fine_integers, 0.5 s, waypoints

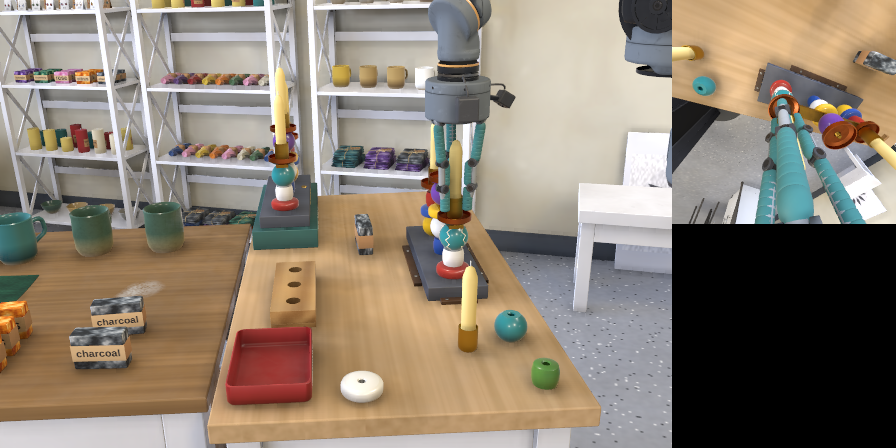R 522 67 157, 0 0 -100, 92 38 0, 26. Base. Camera -155 914 519, 71 -61 -35, -66 -75 -3
52168,6664,15747,-17448,-26110,26,2614,0,0,0

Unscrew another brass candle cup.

52171,6662,15965,-8946,-30042,-31,2154,-9,17,1
